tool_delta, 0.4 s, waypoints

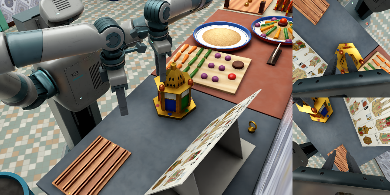R -121 554 576, 0 100 0, 23 0 -97, 42. L 12 592 778, 1 100 -2, -27 2 96, 33. Base. Camera 794, -5 67 74, 100 8 0

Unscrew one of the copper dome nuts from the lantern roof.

R500500500500500500500 L501500551497502502500 B500500500
